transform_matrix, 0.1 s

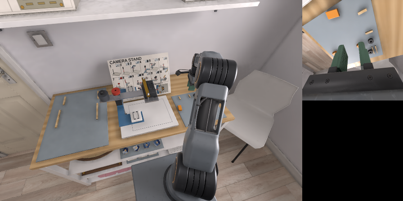R 526 -255 164, -1 2 -100, 96 -27 -2, 27. Base. Head -15 50. Camera 15 146 738, 62 -17 -77, -26 -97 0
matrix: 0.269 0.963 -0.010 0.526 0.963 -0.269 0.019 -0.255 0.016 -0.015 -1.000 0.164; gripper: 0.027
base: 0.000 0.000 0.000
head: -0.261 0.871

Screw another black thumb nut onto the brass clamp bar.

matrix: 0.098 0.995 -0.005 0.544 0.995 -0.098 0.016 -0.291 0.015 -0.006 -1.000 0.126
head: -0.260 0.872
